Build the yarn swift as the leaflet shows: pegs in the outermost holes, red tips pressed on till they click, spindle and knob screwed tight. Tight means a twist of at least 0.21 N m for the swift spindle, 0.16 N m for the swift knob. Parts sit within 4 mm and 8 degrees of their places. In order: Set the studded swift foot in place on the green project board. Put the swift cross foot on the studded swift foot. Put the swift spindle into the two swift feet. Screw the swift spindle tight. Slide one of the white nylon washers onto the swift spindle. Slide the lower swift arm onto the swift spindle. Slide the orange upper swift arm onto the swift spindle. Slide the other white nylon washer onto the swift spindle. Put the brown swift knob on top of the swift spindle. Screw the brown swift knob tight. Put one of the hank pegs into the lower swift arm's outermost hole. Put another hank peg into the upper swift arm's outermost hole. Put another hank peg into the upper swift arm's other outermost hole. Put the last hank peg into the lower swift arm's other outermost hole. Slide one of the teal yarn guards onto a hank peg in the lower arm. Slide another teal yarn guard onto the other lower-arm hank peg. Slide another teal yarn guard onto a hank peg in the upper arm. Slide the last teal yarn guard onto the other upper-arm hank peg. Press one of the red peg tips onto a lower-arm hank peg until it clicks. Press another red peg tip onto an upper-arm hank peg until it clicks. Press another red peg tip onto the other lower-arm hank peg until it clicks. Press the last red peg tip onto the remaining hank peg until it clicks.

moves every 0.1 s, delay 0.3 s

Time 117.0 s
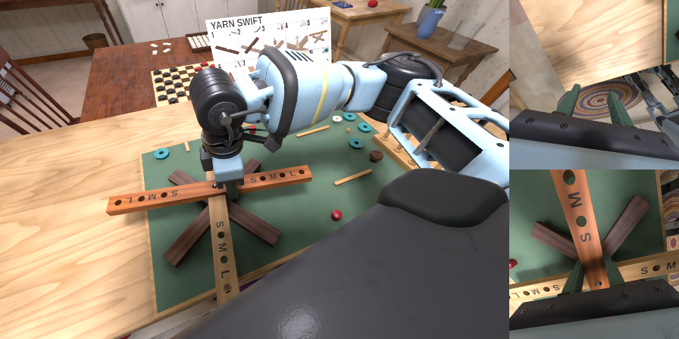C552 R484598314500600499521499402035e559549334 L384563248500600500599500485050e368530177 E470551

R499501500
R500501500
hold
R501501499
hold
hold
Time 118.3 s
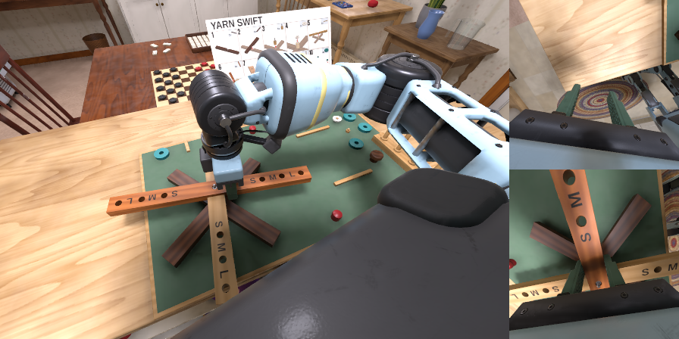C552 R484599314500600499521499402035e559549334 L384563248500600500599500485050e369530177 E470551

hold
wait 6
R500500500500500500512
hold
hold
hold
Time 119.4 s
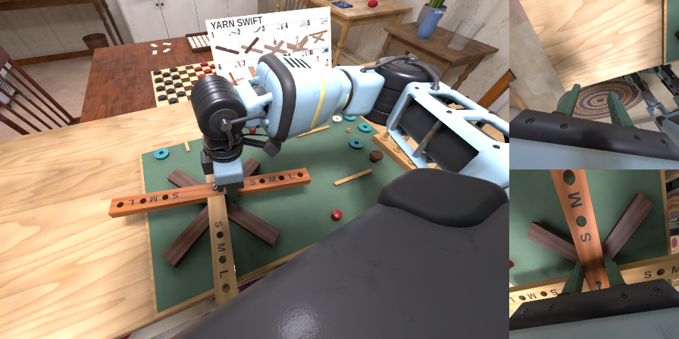C552 R484600314500600499521499402035e559550334 L384563248500600500599500485050e369530177 E470551

hold
hold
R500492500
R500483500
R501478501
R504478504500500500497
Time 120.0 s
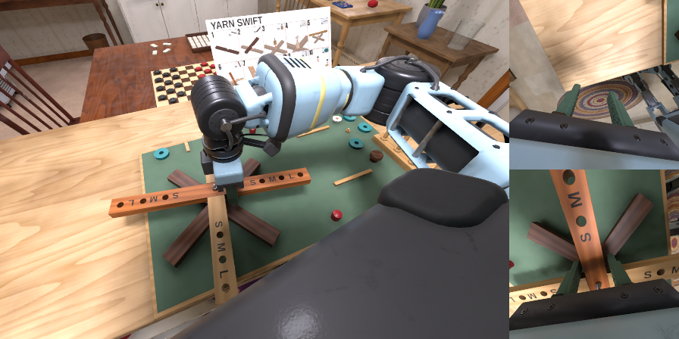C552 R484599314500600499520499402047e559550334 L384563248500600500599500485050e369530176 E470551

R516481515
R529486527500501500500
R536493534
R538499536500501500500
R537503536
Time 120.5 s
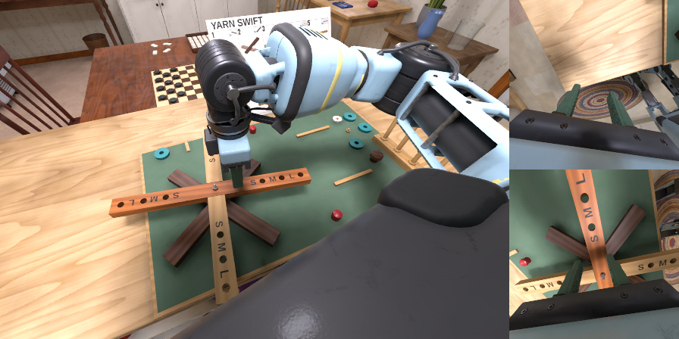C552 R491589321500600500520500402044e567545334 L384564248500600500599500485050e369530177 E470551

R537504536501501500500
R538504536e535497489
R538504536500501500500
R537504536
R537505536500501499500
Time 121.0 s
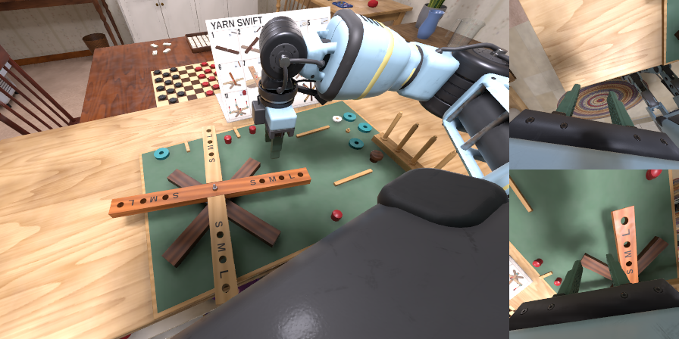C552 R511590341499600500518500402044e588545330 L384563248500600500599500485050e369530176 E470551

R538505537
R538504537500501500500
R538504536
R537505536501501500500
R537505536501502500500e507497496
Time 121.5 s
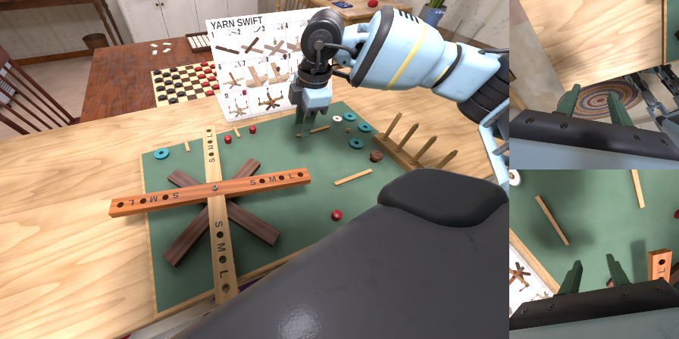C552 R532592361500600500517500401044e600545324 L384563248500600500599500485050e369530176 E470551

R537504536
R538505536
R537507536501501500500
R536511535
R533516532500501500500
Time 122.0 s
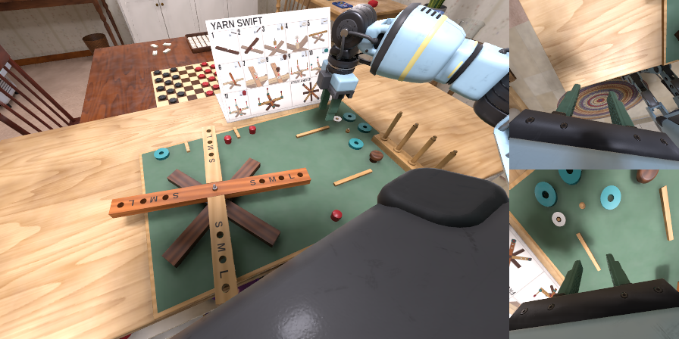C552 R552595381499600500515500401044e603545322 L384564248500600500599500485050e369530177 E470551

R522520523
R511520512
R503513504501500499500
hold
hold
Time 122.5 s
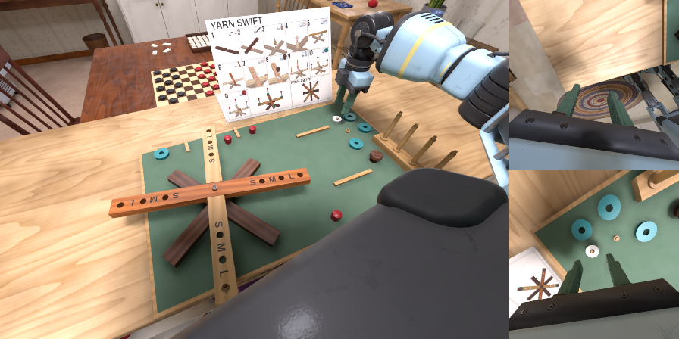C552 R567604395499600500514500401044e599547324 L384564248500600500599500485050e369530176 E470551

hold
hold
R499512500
R499522500
R499522500
R500515500
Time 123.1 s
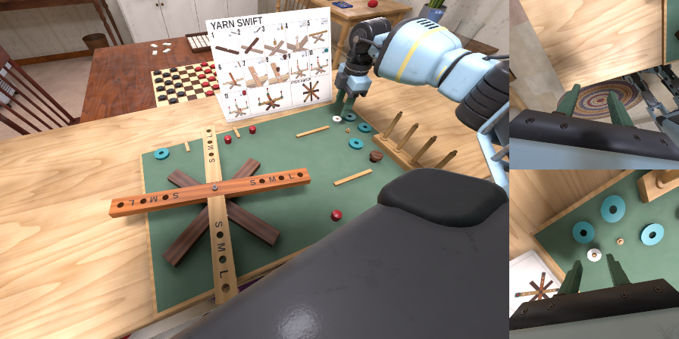C552 R567605396500600501513501401044e599548325 L384564248500600500599500485050e369530177 E470551

R500508499
R500503500
hold
hold
hold
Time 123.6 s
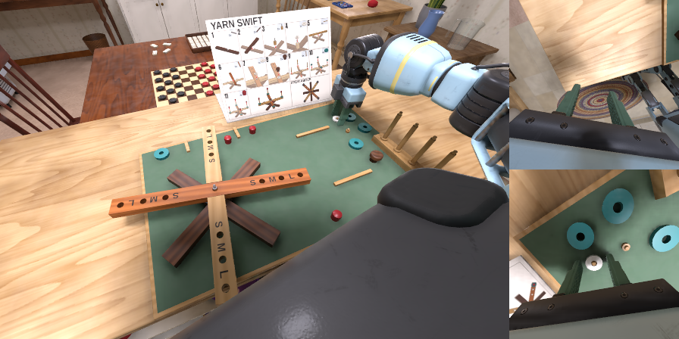C552 R567614395500600500513500401044e598551324 L384564248500600500599500485050e369530177 E470551

R500500500500500499495
hold
R499500500500500500495
R500500500500500500495
R500500500500500500495
R500500500500500500495
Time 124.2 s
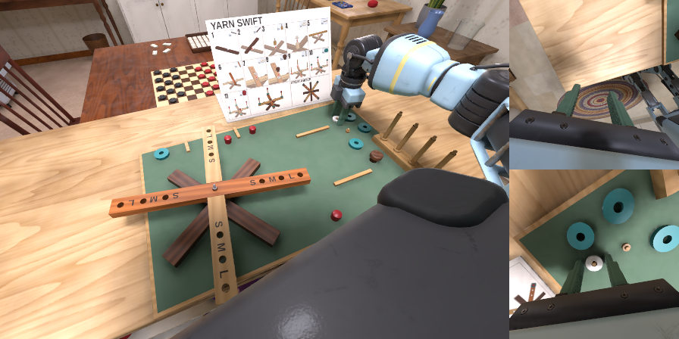C552 R567614395501600500513500401037e598551325 L384564248500600500599500485050e369530177 E470551

R500500500500500500495
R500500500500500500495
hold
R500500500500500500495
hold
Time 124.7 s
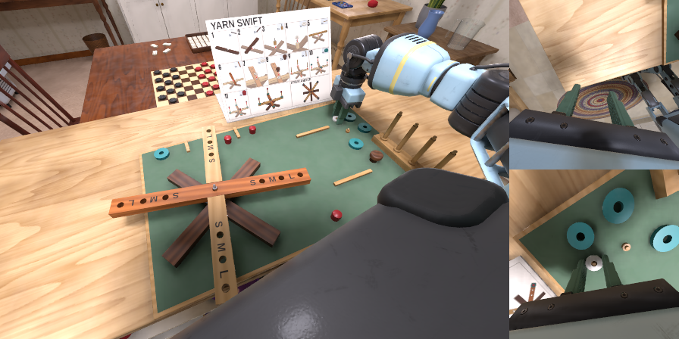C552 R567614395500600500513500401028e598551325 L384564248500600500599500485050e369530177 E470551

hold
R497488497500500500504
R492477493
R480474482
R469478472e509490496
R463483466
R461486464499501501500
R459488464
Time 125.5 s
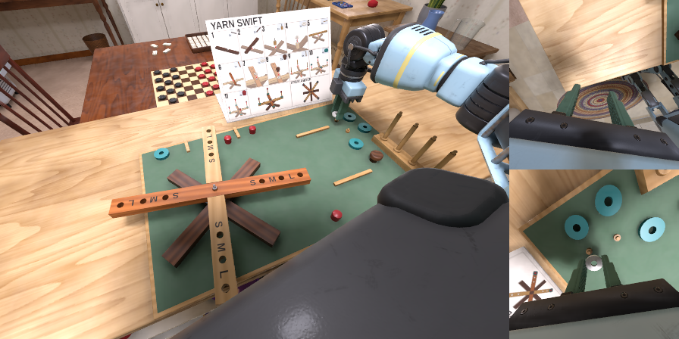C552 R560605390500600501513501401028e602547323 L384564248500600500599500485050e369530177 E470551

R459489464499500500500
R459490464
R459490464
R459490464e484495509
R459490464
